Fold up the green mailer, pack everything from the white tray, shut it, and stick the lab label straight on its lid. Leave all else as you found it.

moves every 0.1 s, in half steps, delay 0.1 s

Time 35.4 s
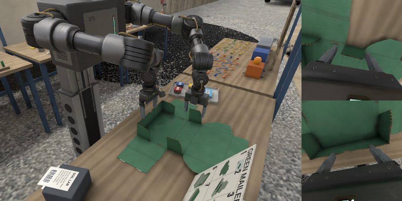C533 R502653456500600500446500416105e491558403 L562659461501600500584499446085e557560514

L455474528
L447478532
L445488536
L443498538
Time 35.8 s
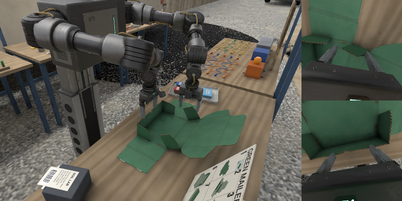C533 R502653456500600500446500416105e491558403 L554653465502600499584498447085e560557520

L443508538e505504518
L443518536
L449522534
L455524530
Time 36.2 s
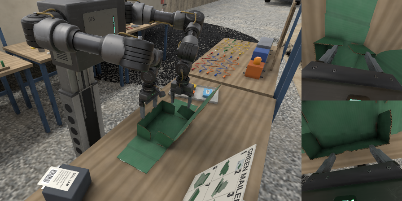C533 R502653456500600500446500416105e491558403 L544652472503600499584497446084e561557524

L475524519
L490526508
L496532504
L498538504
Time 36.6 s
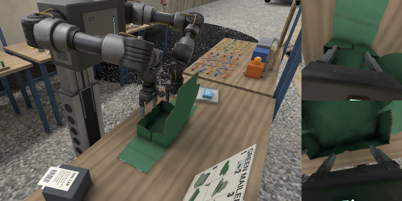C533 R502653456500600500446500416105e491558403 L538654475502600499584498446083e561559525

hold
R504518498 L500538504
R504500498
R504478492500502502482 L500538504500500502500
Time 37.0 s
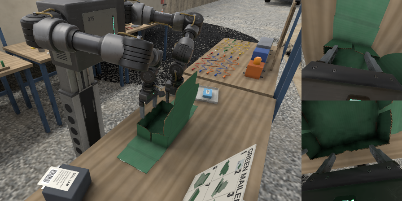C533 R502653456501600499446500416105e491558403 L538654475501600500584499446082e561559524

R497466464500514502500
R487464430500528500462
R480476405502538500500
R478486399502540500464
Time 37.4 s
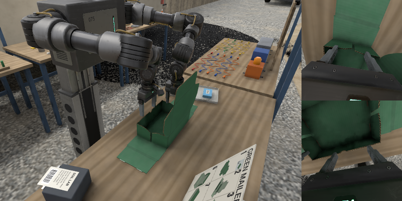C533 R500648450500600499439500421084e489554397 L538654475500600499584499446082e561559525

R478492397500542502500
R476496399500542502477e443486414
R476500397498542502500
R474506397498540502487
